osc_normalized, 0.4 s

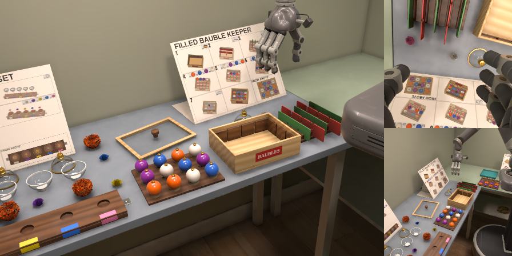R 558 -133 1018, 0 2 -100, 7 100 2, 107, tips 0 -71 176, 30 60 178, 0 60 178, -30 60 178. Base. Camera -213 811 1455, 70 -51 -49, -62 -78 -7

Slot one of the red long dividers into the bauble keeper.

[-0.215, -0.133, -0.202, 0.030, -0.009, -0.059, -0.01, 0.000, 0.072, -0.002, 0.000, -0.091, -0.001, 0.000, -0.091, -0.001, 0.000, -0.091, -0.001, 0.000, 0.000, 0.000]
